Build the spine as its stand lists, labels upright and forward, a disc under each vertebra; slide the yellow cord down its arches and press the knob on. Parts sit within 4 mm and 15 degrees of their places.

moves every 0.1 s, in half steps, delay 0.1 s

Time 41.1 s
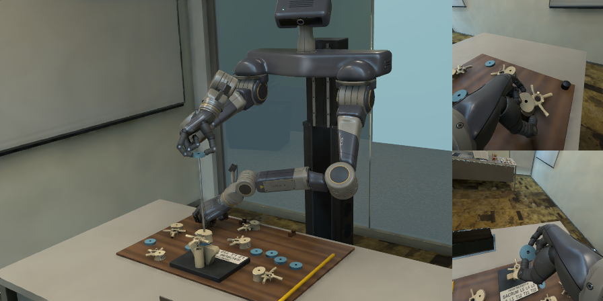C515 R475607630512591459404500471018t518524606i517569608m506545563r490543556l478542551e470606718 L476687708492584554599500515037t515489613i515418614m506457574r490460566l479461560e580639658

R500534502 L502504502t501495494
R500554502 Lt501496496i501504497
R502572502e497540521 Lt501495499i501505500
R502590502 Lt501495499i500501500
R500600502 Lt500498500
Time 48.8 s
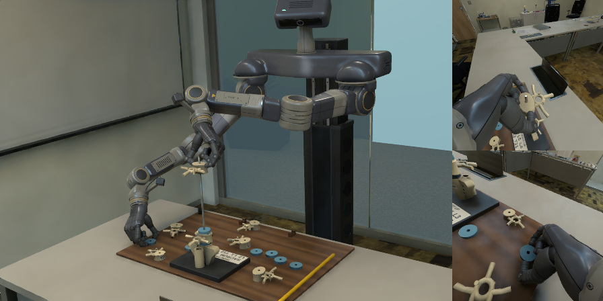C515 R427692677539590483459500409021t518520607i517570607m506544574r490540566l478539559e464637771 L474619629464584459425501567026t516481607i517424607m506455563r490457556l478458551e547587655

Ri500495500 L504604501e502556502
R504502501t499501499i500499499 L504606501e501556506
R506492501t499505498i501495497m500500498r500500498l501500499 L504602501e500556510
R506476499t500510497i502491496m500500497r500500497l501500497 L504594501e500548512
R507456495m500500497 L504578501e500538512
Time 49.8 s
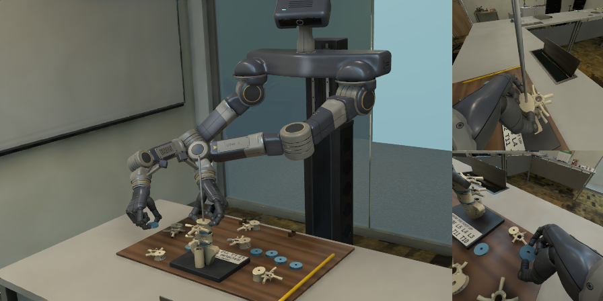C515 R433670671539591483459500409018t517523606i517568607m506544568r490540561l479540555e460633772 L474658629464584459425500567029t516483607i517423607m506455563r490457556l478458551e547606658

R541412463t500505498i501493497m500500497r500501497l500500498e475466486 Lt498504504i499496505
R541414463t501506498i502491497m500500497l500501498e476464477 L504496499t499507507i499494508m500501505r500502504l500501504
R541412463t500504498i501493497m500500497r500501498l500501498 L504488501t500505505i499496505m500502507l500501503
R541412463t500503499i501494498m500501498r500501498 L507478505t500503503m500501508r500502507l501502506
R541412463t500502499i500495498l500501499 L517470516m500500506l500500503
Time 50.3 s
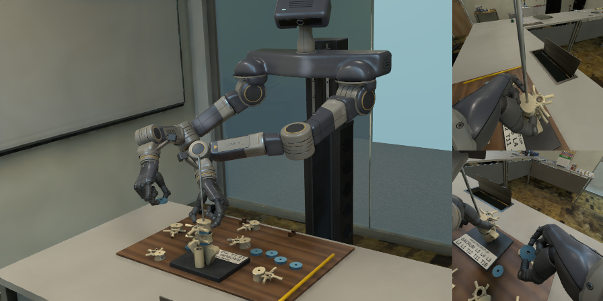C515 R443649662539591482458500409018t517523607i517568607m506544564r490541558l478541552e455625768 L474657630464584459425500567038t515490614i516416615m506457568r490459559l478459554e547606658

R541414463500502500500m500501499r500501499 L531468528m500500504r500500502l500500503
R543414463r499501499e484450460 L551480539502498500500m500500503r500500502l500500502
R543414463e485444458 L571496540504496497500t500497496i500505494r500501503l501501503
R541412463e489444455 L586516519505494495500t501495493i501505493
R541414463 L590532494505492495500t501495493i501505494e559526464
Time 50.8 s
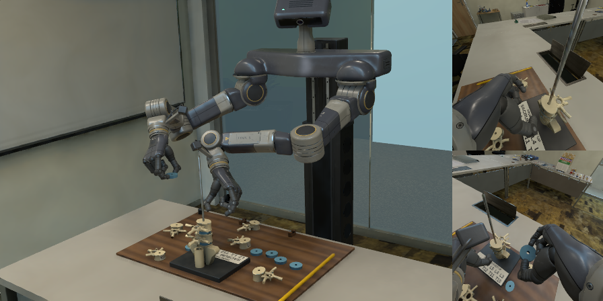C515 R453625651538591482457500410019t517523607i517568607m506545563r490542556l478542551e450612758 L487652638465585460424500566035t515488612i515420612m506457574r490460565l478461559e554607652

R544418461500502500500 L582542465505492495500t501496496i500503498r500500501e563522466
R548422456 L568546443507492495500t500499500i500502499e560518472
R553436451 L553546427507492495500t500494499i500507498m500500498r500500498l500500498e553514478
R557454449 L542544421505494495500t500499499i500501500m500499500r501500500l501500500e542510483
R553472453 L534546420505494495500i500499500m500500501r500500501e533508489
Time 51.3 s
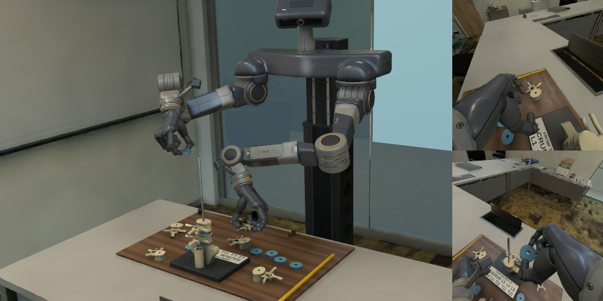C515 R466606639538591482456501410019t517523607i517568607m506545562r490542556l478542551e450597743 L506665624472588463420500560025t516482607i517426607m506457573r490460565l478461559e570612643

R546488460498502500500 L529548429506494497500m500500501e522512497
R534498470 L524548446504494497500e510514502
R524502482 L516544463502496498500e503514506
R511502492 L509536482e497512507
L503526495500498500500
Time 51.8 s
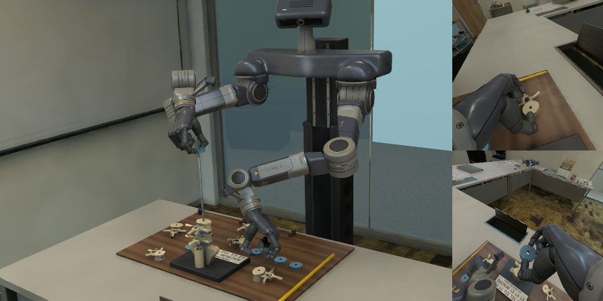C515 R476604630538590481456500410019t517523607i517568607m506545562r490542556l478542551e455592733 L512678608477591465417500556027t516483606i516424607m506457574r490460566l479461560e576616642

L502512500
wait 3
L500498502
hold
R501500504
hold
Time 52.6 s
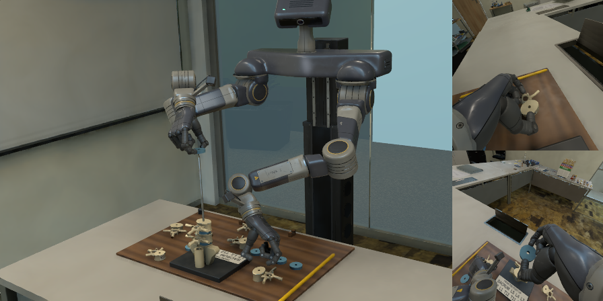C515 R475604630538590481456500410019t517523607i517568607m506545562r490542556l478542551e455593733 L512680608477591465417500555027t516483606i516424607m506457574r490460566l479461560e576617643

hold
hold
R500504502 L500508502500502500500
R500510502 L500518502500504500500
R500512502 L500524502
R500510502 L500524500
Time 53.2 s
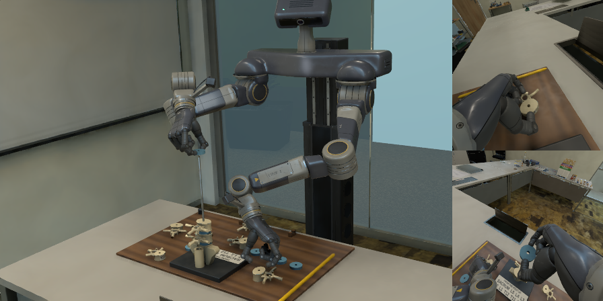C515 R475605630538590481456500410019t517523607i517568607m506545562r490542556l478542551e455593734 L512683608476591465418500557027t516483606i516424607m506457574r490460566l479461560e576618643

R503508504 L500518500
R503510504 L502512502t500496500i500504500
R502516502 L503506504t501495500
R502526502 L500502502i501505500
R502540502 L500500502t501497500i501505500
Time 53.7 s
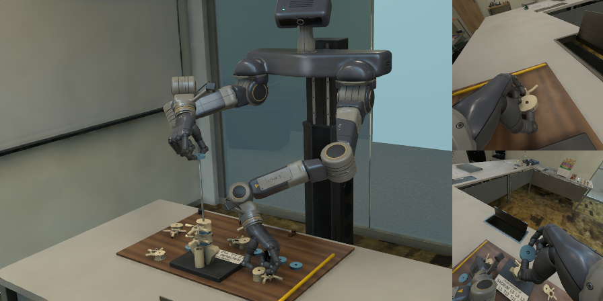C515 R475609630538590481456500410019t517523607i517568607m506545562r490542556l478542551e455596734 L512687608476591465418500557023t516480606i516426607m506457574r490460566l479461560e575620645

R500554502 Li500505500
R500574502 Li500504501
R502588502e504546514 Lt499502500i500501500
R503594504e506546515 Lt500496499i501505498m500500498r500500498l500500498
R500594502e510548515 L502496500t501491497i502509495m500500497r500500497
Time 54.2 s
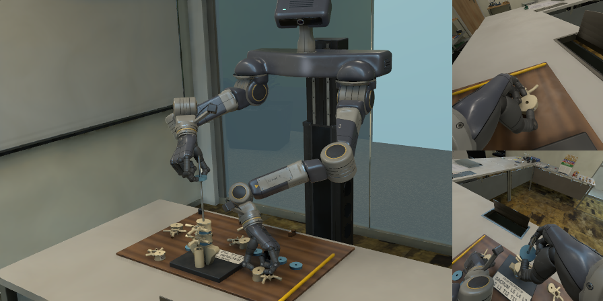C515 R475626630538590481456500410019t517523607i517568607m506545562r490542556l478542551e455606737 L512687608476591465418500557019t517478607i517432608m506457574r490460566l479461560e575620645

R502592502e514546510 L500486502t501489496i502510495m500500497l500500497
R502586502 L500474502500502500500t501487496i502512496m500500497r500500497
R503568504 L498460502500506500500m500500497r500500497l501499497
R503552504t500501499i500496499r500501500 L497448505500512500500m500500497e511474482
R500534502i500499500 L491438507500524500500i502513494m500500497r500500497l501499498e521466477
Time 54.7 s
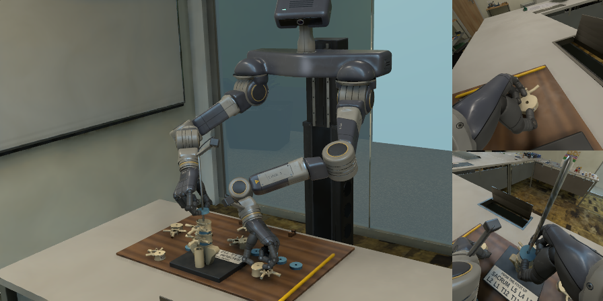C515 R475650630538590481456500410019t517523607i517568607m506545562r490542556l478542551e459618741 L511682608475591466419500559017t517476607i518432608m506456570r490460562l479461556e576618643

R500520502t500499500i500501500r500499500 L489434510500532500500m500500497l500500498e529466475
R502508502t500498500i500502500r500499500 L487430510500536500500m500500497r500499497l500500498e529464477
Rt500496500i500503499 L485428510500536500500e529462479
Rt499495500i499504500 L481428511500538500500m500500497r500499498l500499498e527462482
R500496502t499494501i499507500m500499505r500499504l501498502 L479430511500538500500e526462484
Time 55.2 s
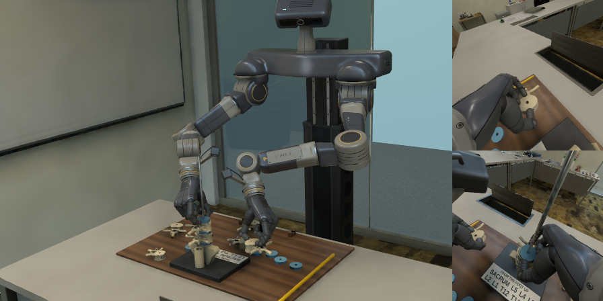C515 R475656630538590481456500410022t517521607i517571608m506545562r490542556l478542551e460621742 L507664610467591474439500579016t517476607i517433608m506456565r490460558l479460553e584608637

R498486502t499497500i499505500m500499506l501498505 L482430513500538500500e526462486
R495476505m500500506r500499507l500499504 L482430513500538500500m500499499r500499499l500499499e526464488
R480468513m500500506l500499503 L482428513500538502500e525464490
R463468524m500500505r500500504l500500502 L480428513500538502500e525460490
R451484546500496500500m500499505r500500502 L480430513500538500500m500499500r499499499
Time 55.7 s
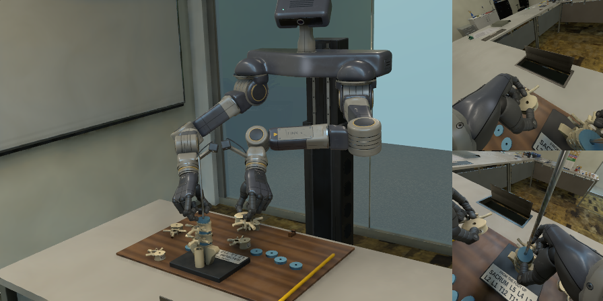C515 R472650632538590481455500410029t516516607i516577607m506544571r490540563l478539556e457619744 L501643614459591490475500597017t517476607i517433608m506456563r490458557l478458551e593595632

R446504567500492500500t500501500r500500502l501500503e482512555 L480430513500538500500
R452518582500490500500t500504499i501497499m500500501r500500501e489520573 L479428511500536500500
R462530595500488500500t500501500i500499500r500500501e498532579 L482428513498536500500
R471536598500486500500l500500501e504536580 L482428513500538502500
R477538597500488500500e512534577 L482430513500538502500
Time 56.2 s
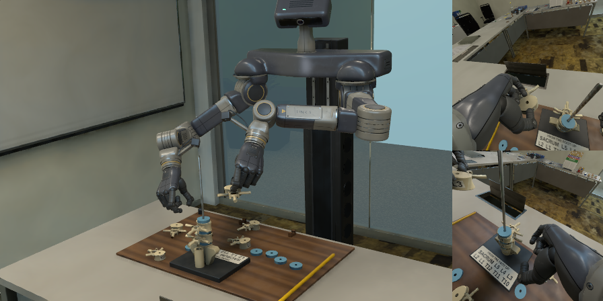C515 R460653650539591483462500408026t516519606i517575607m506544574r490540565l479539559e455624760 L496626618458591502507500600017t517476607i517433608m506455563r490458556l478458551e597588631

R477538597502488500500 L481430511500538500500
R477538597502488500500 L478432514500538500500
R477538597500488500500 L472436516500538500500
R477538597500488500500 L467440519500538500500
R478542593502488500500e527518555 L458450527500538500500e464486504
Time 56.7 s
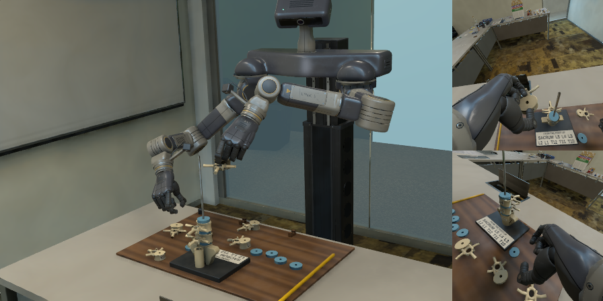C515 R453665679541591488474499404027t516518607i516576607m506544574r490540566l479539559e464635785 L488606622463591519545500589017t517476607i517433608m506455563r490458556l478458551e595581632

R481546584502488500500e523514545 L452462530500536502500e456488505
R484548565500490500500e523514531 L454478527498530502500
R489546546500492500500 L461492524498524500500
R496538527 L471500519500516500500
R500528512 L480502513500510500500
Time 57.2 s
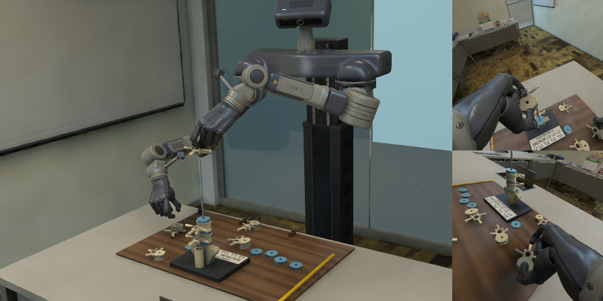C515 R448678697542590492482499402027t516518607i516576607m506544574r490540566l479539559e471639793 L476599630470591529569500572017t517476607i517433608m506455563r490458556l478458551e584580633

R501514504 L491502507500504502500
L501500504
hold
hold
hold
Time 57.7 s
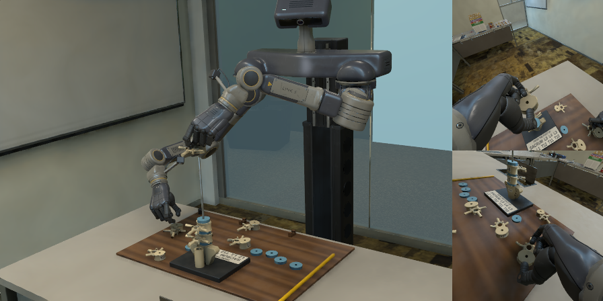C515 R448681698542591492482500402027t516518607i516576607m506544574r490540566l479539559e471640793 L474599631470590530571500570017t517476607i517433608m506455563r490458556l478458551e583581634

hold
R502498500
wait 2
L502502498
L501506496
L502508498
L502510500
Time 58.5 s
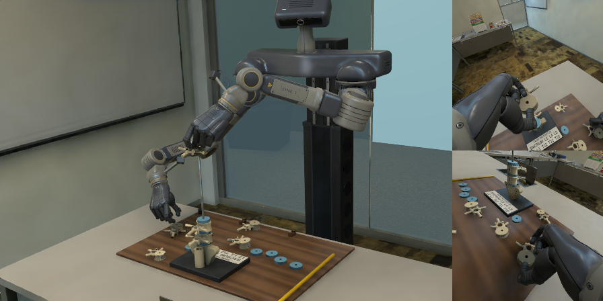C515 R448681698542591492482500402027t516518607i516576607m506544574r490540566l479539559e471640793 L474601631470590530571500571017t517476607i517433608m506455563r490458556l478458551e583582633

L502510502
L504510501
L504514501
L502522502
L502538502
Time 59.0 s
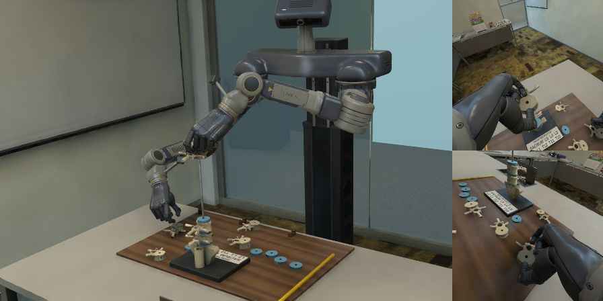C515 R448681698542591492482500402027t516518607i516576607m506544574r490540566l479539559e471640793 L474604630470590530571500571017t517476607i517433608m506455563r490458556l478458551e584583633

L504552499e506522497
Re495496497 L502570500
L502582502
L504590501
L504596501
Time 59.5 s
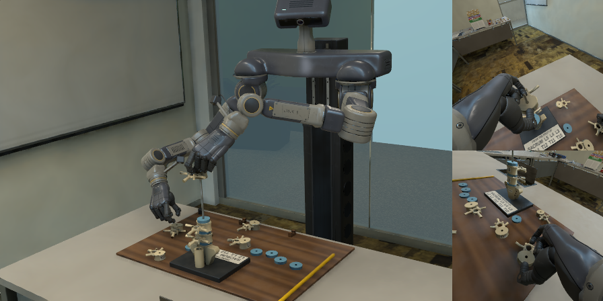C515 R448681698542591492482500402027t516518607i516576607m506544574r490540566l479539559e471639793 L474620630470590530571500571017t517476607i517433608m506455563r490458556l478458551e586591633

L502588502
L502580502e503542508
L502566502e501530506
L502550500t502491496i502510496r500499500
L502534500t501497499i501503499r500499500
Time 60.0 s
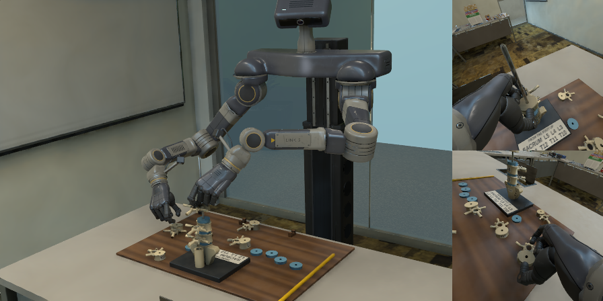C515 R448681698542591492482500402027t516518607i516576607m506544574r490540566l479539559e471640793 L474645630470590530571500570017t517476607i517433608m506455563r490458556l478458551e588605635

L502520502t500501500i500499500r500501500
L502508502t499503500i499498500r500501500
Lt499504500i499496500
Lt499505500i499495500
L502498500t499505500i499493500m500501505r500500503l500502504
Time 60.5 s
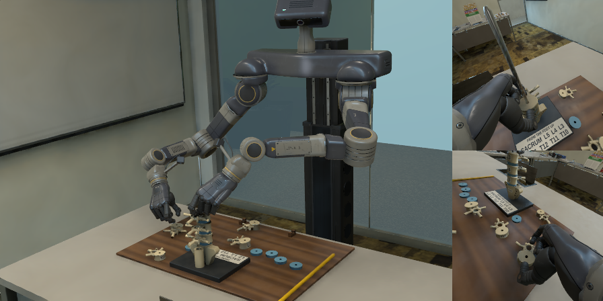C515 R448681698542591492482500402027t516518607i516576607m506544574r490540566l479539559e471640793 L474649630470590530571500571021t517479607i517430608m506455563r490458556l478458551e588607635

L504488499m500502507r500501504l500501503
L508476497t500501499m500502507r500501507l501502506
L518468487m500500506l500500503
L533468477m500500505r500501504l500500503
L555484477500506500500r500500502l500500502e548498495
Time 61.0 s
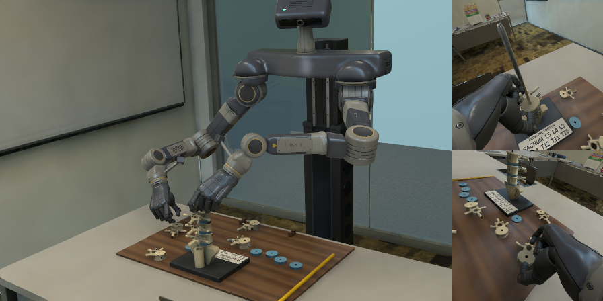C515 R448681698542591492482500402027t516518607i516576607m506544574r490540566l479539559e471640793 L476644628470591530571500571027t516483606i516424608m506457571r490459563l478460557e591605634

L573506491500514500500t500501500i500499499r500500502e566508498
L578530520500518500500r500500502e572524505
L572546547500522500500i500499500l501500501
L564558557500522500500
L557566556500522500500
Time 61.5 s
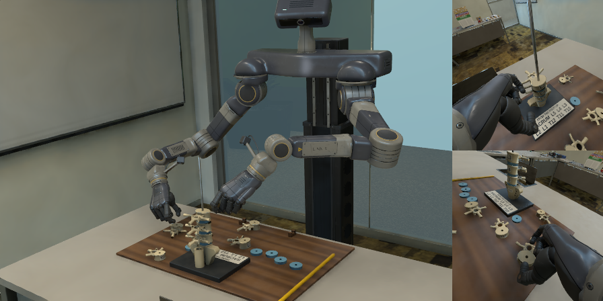C515 R448681698542591492482500402027t516518607i516576607m506544574r490540566l479539559e471640793 L495651632474591534581501559028t516483607i516423607m506457574r490460566l478460559e610613637

L552572551500522498500l500501501e544540525
L548576547502522498500e539536526
L543580542502522500500e531538528
L538578537500520500500e525538529
L528570526500518500500e514532524
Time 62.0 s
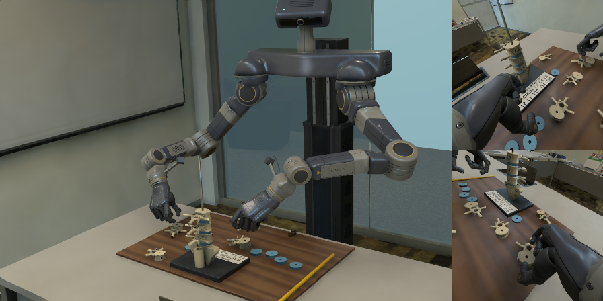C515 R448681698542591492482500402027t516518607i516576607m506544574r490540566l479539559e471640793 L508669644482591538590500543029t516483607i516422608m506457574r490460566l478461560e619622643

L519558517500514500500e503526518
L512544510e500518512
L505530505
L502514502
hold
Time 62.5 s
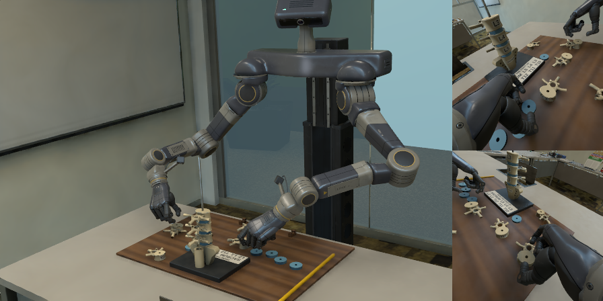C515 R448681698542591492482500402027t516518607i516576607m506544574r490540566l479539559e471639793 L512685649485591540594500534029t516483607i516422608m506457574r490460566l478461560e621629648

hold
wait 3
L498498500
hold
hold
L502498502
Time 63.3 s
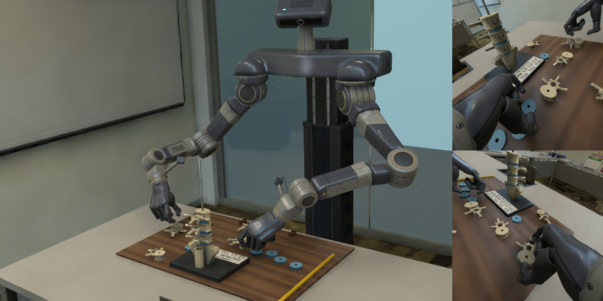C515 R448681698542591492482500402027t516518607i516576607m506544574r490540566l479539559e471639793 L512684649485591540594500534029t516483607i516422608m506457574r490460566l478461560e621628648

hold
L502504502
L502514502
L502522502
L500526502
L500522500
L502516500
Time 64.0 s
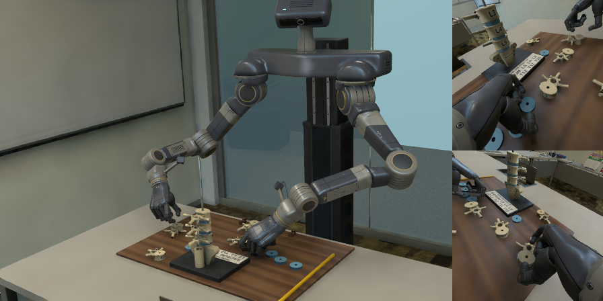C515 R448681698542591492482500402027t516518607i516576607m506544574r490540566l479539559e471639793 L512689649485591540594500534029t516483607i516422608m506457574r490460566l478461560e620631649

L502510502t500495500i500505500
L502506502
L502504500i500505500
Lt501497500i501505500
Li501505500
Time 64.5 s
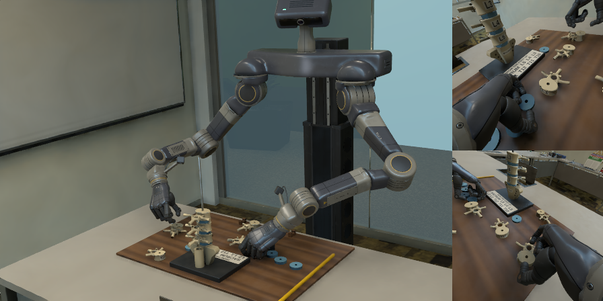C515 R448681698542591492482500402027t516518607i516576607m506544574r490540566l479539559e471639793 L512692649485591540594500534022t517480607i516427608m506457574r490460566l478461560e620632650

Li501505500
L500500502t500498500i501505500
Lt499500499i500502499
L500494502t500494498i501506497m500500498r500500497l501499498
L500480502t500489497i501510495m500500497
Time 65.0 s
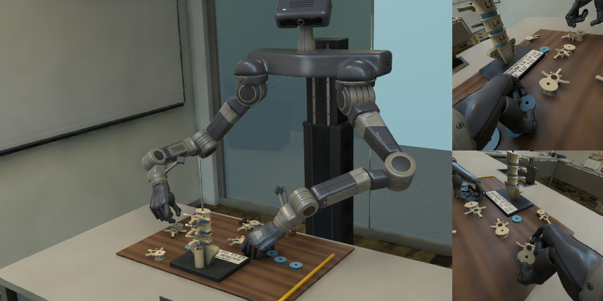C515 R448681698542591492482500402027t516518607i516576607m506544574r490540566l479539559e471639793 L512692649486591540594500534019t517479606i517432608m506457574r490460566l478461560e620632650

L500462500t500493498i501507497m500500497r500500497l501499497e502482486
L498450498t500497499i501504499m500500497r500500497l501500498e501474482
L494434499500496500500m500500497r500500497l500500498e501470480
L490418498500494500500m500500497r500500497l500500498e498466476
L487408494500492500500i500505498m500500497r500500497l500500498e496460472
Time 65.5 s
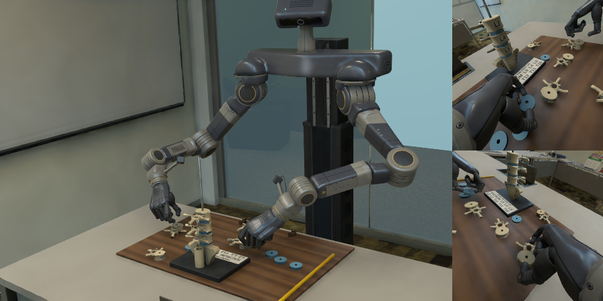C515 R448681698542591492482500402027t516518607i516576607m506544574r490540566l479539559e471639793 L511681648485591539593500536017t517477607i518432608m506457570r490460562l479460556e621627647

L485404492500490500500m500500497l500499498e489456471
L483400493500490500500m500500497r500499497l500499498e485454472
L481398493500490500500m500500497l500499498e482452473
L481400493500490500500l500499498e480448473
L481400493500490500500m500499498r500499499l500499498e478444473
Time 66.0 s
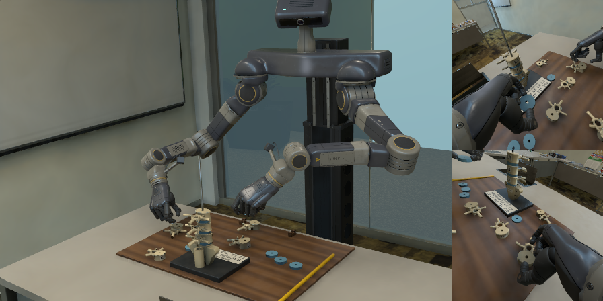C515 R448681698542591492482500402027t516518607i516576607m506544574r490540566l479539559e471639793 L506652646481591537589500545017t517477607i517432608m506457564r490459558l478459553e617611637

L481400493500490500500e476448477
L478400491502490502500e471446480
L476402490502490502500m500499499r500499499e467444483
L472404486500490500500e459438484
L467406483500490500500
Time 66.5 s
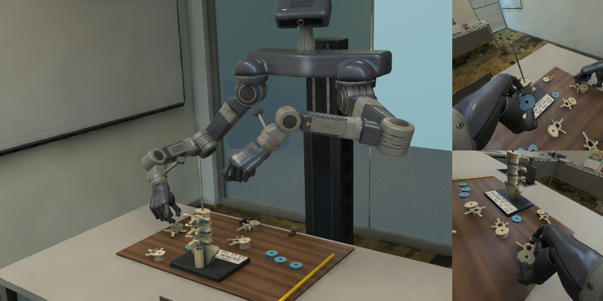C515 R448681698542591492482500402027t516518607i516576607m506544574r490540566l479539559e471639793 L500627643477590536585500553018t517477607i517432608m506455563r490458557l478458551e611599633

L461408482500490500500
L450420477500490500500
Re498498498 L439440473500490500500e432454503
L435464470500492500500e436464506
L441484471498492500500r499499500e438482508
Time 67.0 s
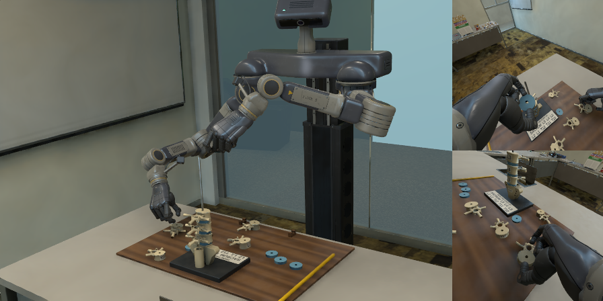C515 R448681698542591492482500402027t516518607i516576607m506544574r490540566l479539559e471640793 L484604636475590534579499561018t517477607i517432608m506455562r490458556l478458551e592582632

L454496477498494502500t500496498i501507497e453496507
L469504485t500495498i502508497
L482504491t500494497i502509496
L493500497498498500500t500498499i501505498r500500499
hold
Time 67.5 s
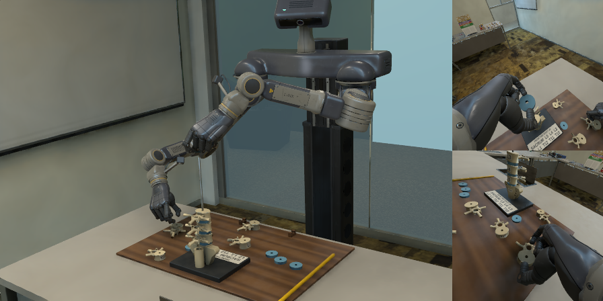C515 R448681698542591492482500402027t516518607i516576607m506544574r490540566l479539559e471640793 L474603631473591533577500563018t517476607i518432608m506455562r490457556l478458551e584582633

hold
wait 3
L504498501
hold
hold
hold
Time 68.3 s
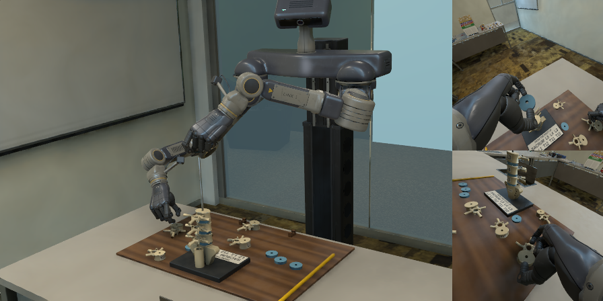C515 R448681698542591492482500402027t516518607i516576607m506544574r490540566l479539559e471640793 L474604631473591532577500564018t518476607i517432608m506455562r490457556l478458551e584581633

R502508500500498500500 L502506500
R502516500 L502510498
R502522500 L504512499
R502526502 L504510501
R502520502 L502510502
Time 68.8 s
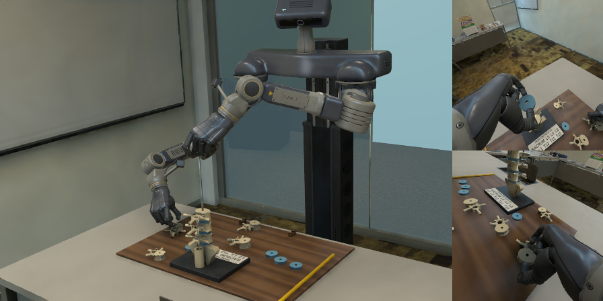C515 R448686698542590493483500401027t516518607i516576607m506544574r490540566l479539559e472641792 L474606631473591532577500564018t518476607i517432608m506455562r490457556l478458551e584583633

R502512502t500504500i500496500 L502512502
R502506500t500505500i500495500 L502518502
L502528502
Ri500495500 L502544502
Rt500499499i500498499 L504562501e506530499
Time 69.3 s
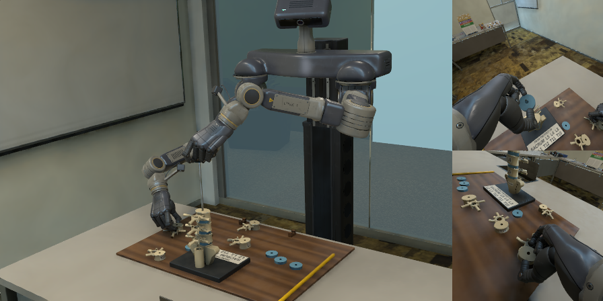C515 R448688698542590493483500401021t516522607i517572608m506544574r490540566l479539559e472642792 L474613631473591532577500564018t518476607i517431608m506455562r490457556l478458551e585587633

R502500502t500504498i501494497m500500498r500500498l500500498 L504580501e510540500
R502500502500498500500t501510497i502490496m500500497r500500497 L504590499e509548503
Rt501511497i502489496m500500497l501500497 L502592500t499497498i501507497e505550505
R502496500t501513497i502488496m500500497r500500497 L502588502t499495498i501508497e501544506
R502488500i502487496m500500497r500500497l501501498 L502574502t499497498i501507497
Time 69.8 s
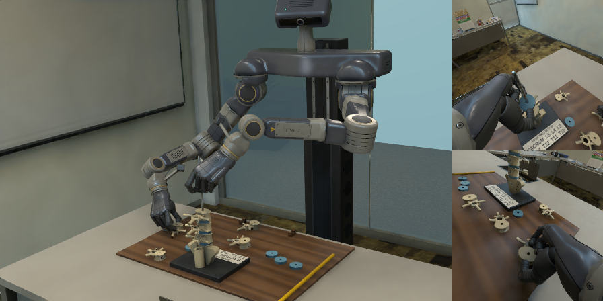C515 R448688698542590493484500401021t517522606i517571607m506544571r490540563l479539557e472641791 L474635631473591532577500564018t517476607i517431608m506455562r490457556l478458551e587597633

R504474497i502487495m500500497l501501498 L502556502t500499500i501504499
R505458493500502500500t501512496i502489496m500500497r500500497l500500498 L502536502i500501500
R508444487500504500500m500500497l500500498 L504522501t500501500i500499500
R512430474500508500500 L504510501t500502500i500498500
R518420463500510500500i501488495m500500497r500501498l500501498e470474490 Lt500504500i500497499
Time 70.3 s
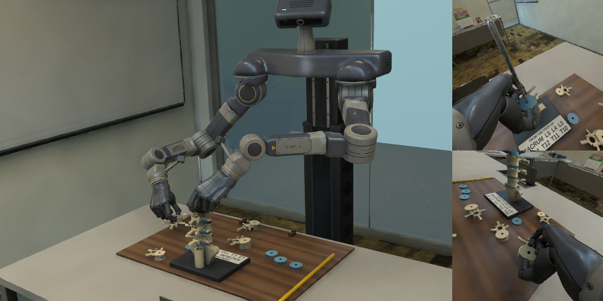C515 R449675694542590492481500402016t517525607i518568607m506544566r490540559l479540553e469639791 L474647631473591532577500564020t517477607i517430608m506455562r490457556l478458551e588605635

R521414456500512500500e463468485 Lt499505500i500496499
R523414450500514500500 L502496500t499505500i499493500m500501505r500501504l501502504
R524412448500514500500m500501498r500501498l500501499 L502488500i499495500m500502507l500501503
R526414447500514500500 L506480497m500502508r500502507l501502506
R526414445500514500500e461456456 L516470487m500500507r500500504
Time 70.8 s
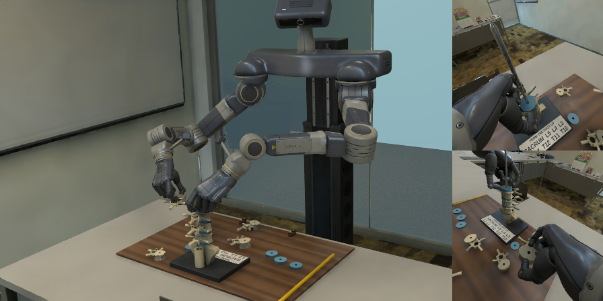C515 R454654682540591488470500405017t517525607i517568607m506544563r490541557l478541552e461632787 L474646631473591532577500564028t516483607i516423607m506456568r490458559l478459554e588604635

R524414446500514500500r499502499e460450452 L527468476m500500505r500500504l500500503
R524414448498514500500e465450447 L547484466500504500500r500500502l500500502
R526414447498512500500e469448442 L566508467500512500500r500500502l500500502
R526414445500512500500e472442438 L576530484502516502500m500500501e563530504
R526414445500514500500e478440435 L581548501502518502500r500500501e569538512
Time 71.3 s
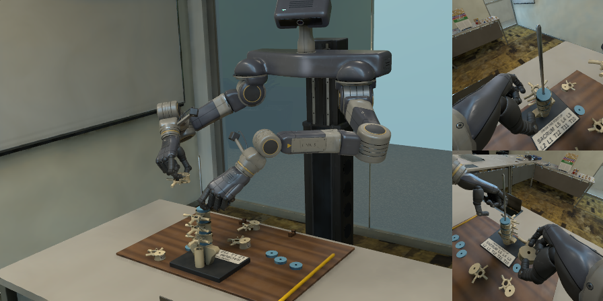C515 R461629665538591482457500410017t517525607i517568607m506545562r490543556l478542551e450615770 L488645623475591534581500558028t516483607i516423607m506457574r490459565l478460559e600606634

R524414448500514500500e485438431 L581556514500520500500r500501501
R524416448500514500500e490436435 L578558520500520500500l501501501
R526418443498514500500 L576560522500520500500r500501501
R527424439498514500500 L576562520500520498500
R530436433500512500500 L576560520500520498500
